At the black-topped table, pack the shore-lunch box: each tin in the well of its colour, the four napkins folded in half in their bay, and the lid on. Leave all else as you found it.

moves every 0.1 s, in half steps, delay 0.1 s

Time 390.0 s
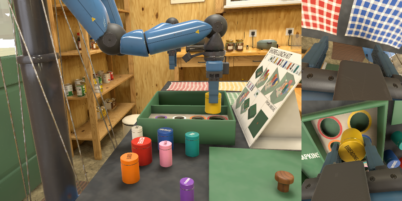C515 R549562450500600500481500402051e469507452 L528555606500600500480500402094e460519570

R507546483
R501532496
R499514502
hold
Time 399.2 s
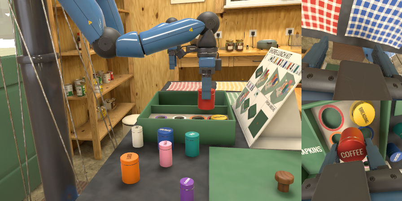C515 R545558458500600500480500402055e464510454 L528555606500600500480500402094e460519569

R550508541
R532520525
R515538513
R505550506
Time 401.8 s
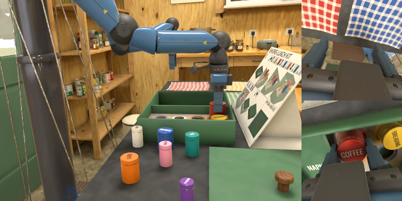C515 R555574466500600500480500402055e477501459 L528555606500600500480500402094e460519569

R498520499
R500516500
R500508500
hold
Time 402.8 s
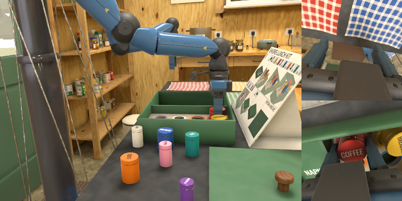C515 R555579466500600500480500402057e478500459 L528555606500600500480500402094e460519569

hold
hold
hold
R500480500
R498458499
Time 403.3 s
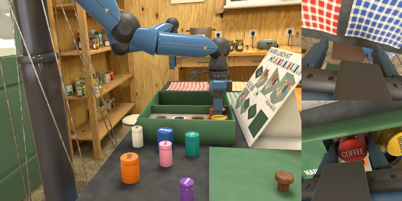C515 R555579466500600500480500402062e478500459 L528555606500600500480500402094e460519569

R496442499
R493438496
R487450488
R478470483501498503500
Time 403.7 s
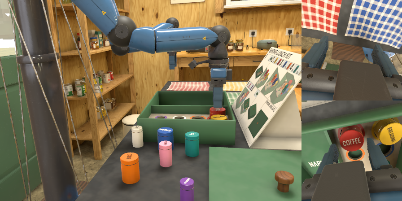C515 R555569466500600500480500402062e475503458 L528555606500600500480500402094e460519570

R475486480501486503500
R472494476500474500500
R458498468500468500500
R446500458500468500500
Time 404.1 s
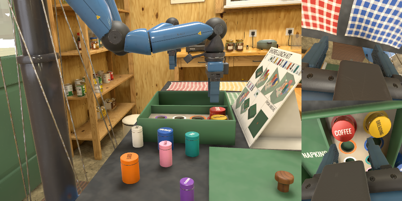C515 R550563462500600501488500401062e470507456 L528555606500600500480500402094e460519570

R441502454500468500500
R441502454500468500500
R443502455500468500500
R443502455499468502500
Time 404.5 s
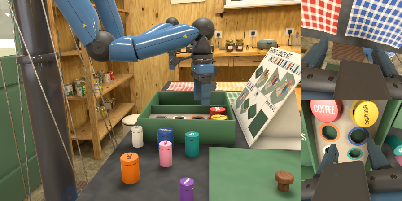C515 R538563453500600501513501401062e457514452 L528555606500600500480500402094e460519570

R441502454499468502500
R442502452500468500500
R441502454500468500500
R443500455498468499500
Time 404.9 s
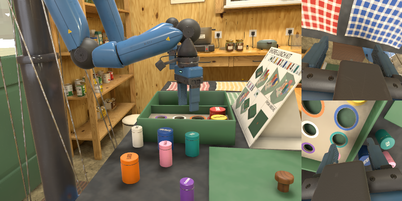C515 R524564441500600501540501408062e446518450 L528555606500600500480500402094e460519570

R445502455497468501500
R449502461499468502500
R462504469500472500500
R470510476500478500500
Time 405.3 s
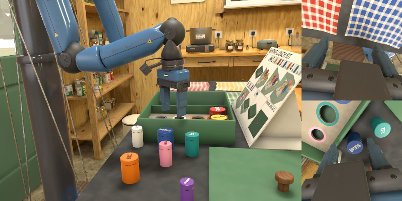C515 R512564432500600500561500421062e435520449 L527555606500600500480500402094e460519570

R476522482500488500500
R481536486
R490554493
R496566499
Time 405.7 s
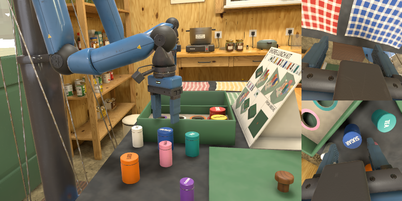C515 R506569427500600501569500428062e430521450 L528555606500600500480500402094e460519570

R500556500
R500536500
R500518500
hold
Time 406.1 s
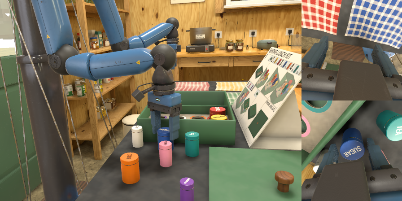C515 R506581427500600500569500427062e429521450 L528555606500600500480500402094e460519569

hold
hold
R500498500500500500494
hold
hold
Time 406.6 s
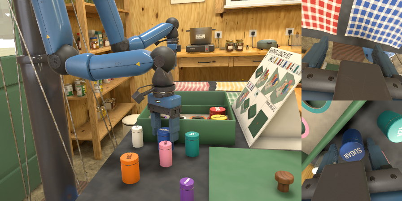C515 R506581427500600500569500427062e429521450 L528555606500600500480500402094e460519569

hold
R500500500500500500494
hold
R500500500500500500494
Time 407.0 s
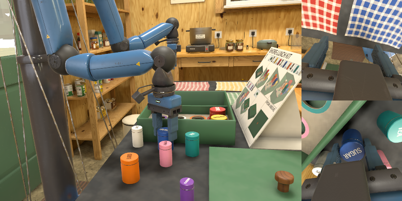C515 R506581427500600500569500427050e429521450 L528555606500600500480500402094e460519569

hold
R500500500500500500494
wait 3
R500480500
R500458500
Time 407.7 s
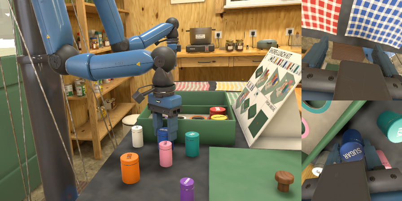C515 R506581427500600500569500427048e429521450 L528555606500600500480500402094e460519569

R500434500
R500418500
R501422503
R506438506
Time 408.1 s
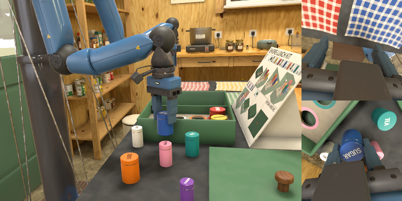C515 R506566427500600500569500427048e430521450 L528555606500600500480500402094e460519570

R515460511
R526478519499502502500
R542490532500504500500
R558496543500506500500
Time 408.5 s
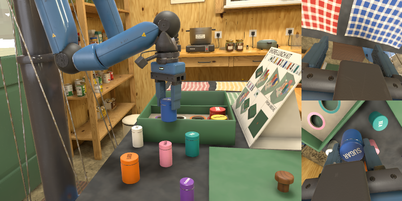C515 R510558430499600500568500427048e435521449 L528555606500600500480500402094e460519570

R568500551500506500500
R571502554500506500500
R566502550501506498500
R558504543501506498500
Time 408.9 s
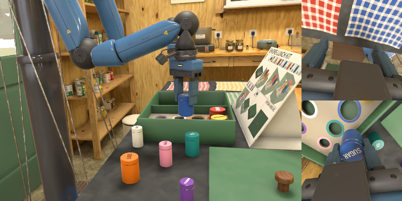C515 R525558442499600500564500423048e447518450 L528555606500600500481500402094e460519569

R540512532
R525522520
R512538510
R503550503
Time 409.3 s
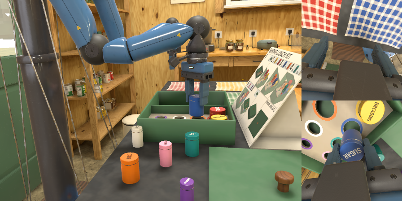C515 R533561448499600500563500422048e454515451 L528555606500600500480500402094e460519569

R500546500
R500532500
R500516500
hold
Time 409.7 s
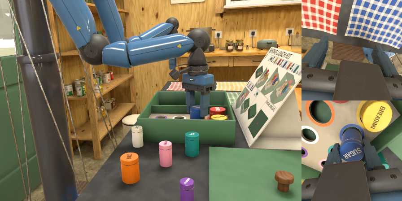C515 R534572448500600500563500422048e454515451 L528555606500600500480500402094e460519569

hold
R498498499
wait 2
R500500500
R500504500
R500506500
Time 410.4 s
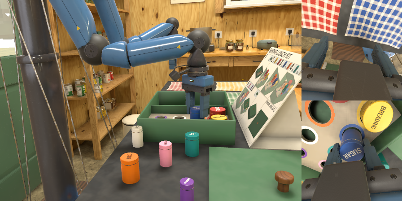C515 R534572448500600500563500422048e454515451 L528555606500600500480500402094e460519570

R500508500
R500514500
R500518500
R500520500
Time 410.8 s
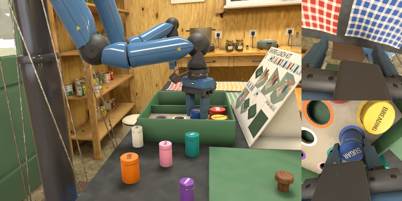C515 R534574448500600500563500422048e454515451 L528555606500600500480500402094e460519570

R500520500
R498516499
R498508499
hold
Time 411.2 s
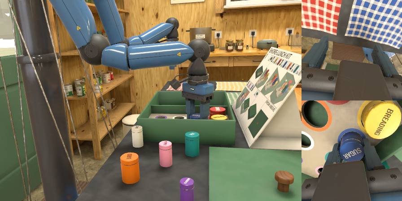C515 R534579448500600500563500422048e454515451 L528555606500600500480500402094e460519569

R500498500
hold
R500498500500502500510
hold
R500500500500500500500
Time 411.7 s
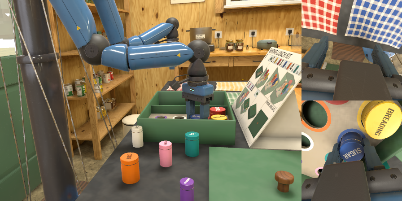C515 R534579448500600500562500422048e454515451 L528555606500600500480500402094e460519569

hold
hold
hold
R500478500
R498454499
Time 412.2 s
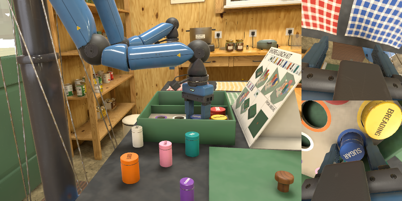C515 R534579448500600500562500422058e454515451 L528555606500600500480500402094e460519569

R497440497
R494436494
R488450486
R479470474
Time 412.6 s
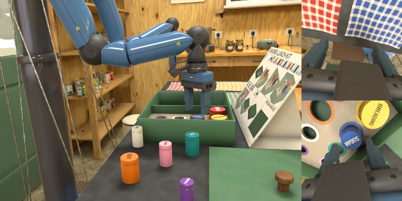C515 R533567447500600500562500422058e454515451 L528555606500600500480500402094e460519570

R463486457500504500500
R449496442500506500500
R440500431500506500500
R437500428500506500500
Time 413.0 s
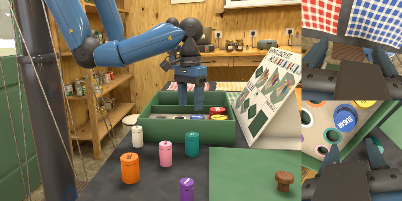C515 R526563438500600500560500420058e447517449 L528555606500600500480500402094e460519570

R437502428500506500500
R437502426499506502500
R437502426499506502500
R437502426500508500500
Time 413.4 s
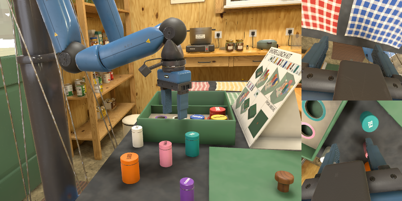C515 R511563422500600501557500418058e437520447 L527555606500600500480500402094e460519570

R435502425498508499500
R437502426497506501500
R437502426499506502500
R439502428500506500500
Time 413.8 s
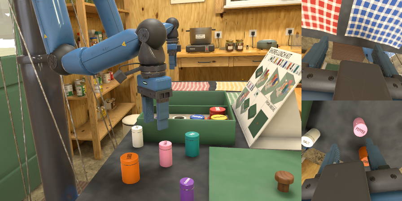C515 R497564405500600500552500415058e430521446 L528555606500600500480500402094e460519570

R444504436498506499500
R452508445497506501500
R466520460
R481534475
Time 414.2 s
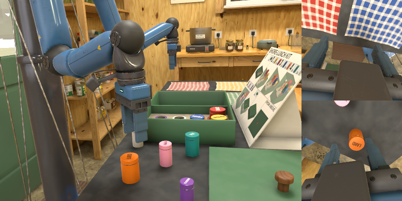C515 R485565391500600500548500412058e427521445 L528555606500600500480500402094e460519570

R491554489500500500500
R497568497
R500558500
R500536500
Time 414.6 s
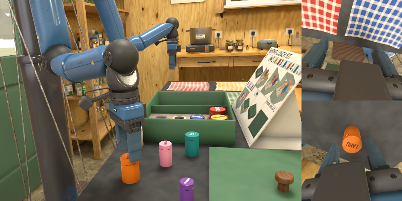C515 R482576388500600501548500412058e427521445 L528555606500600500480500402094e460519570

R500516500
hold
hold
hold
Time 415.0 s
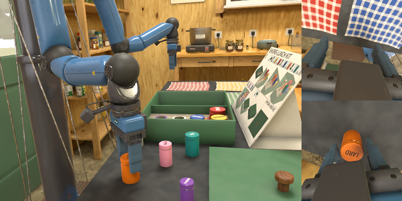C515 R482581388500600500548500412058e427521445 L528555606500600500480500402094e460519569

R500500500500500500494
hold
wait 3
R500500500500500500494
hold
